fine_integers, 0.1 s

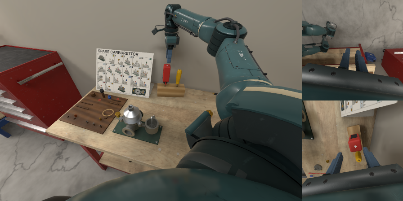R 508 -557 1073, -1 1 -100, 73 -68 -2, 57. L 363 319 1101, 1 -1 -100, 96 29 1, 16. Base. Head -42 42. Camera 92 -55 1331, 55 -49 -68, -66 -75 0
50811,-55714,107302,-28685,-12490,147,5700,36264,31876,110094,18711,25110,5,1616,0,0,0,-7246,7409

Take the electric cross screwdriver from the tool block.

51535,-56088,106002,-28753,-12520,94,5701,36225,31857,110116,18712,25110,0,1616,-4,10,-1,-7222,7408
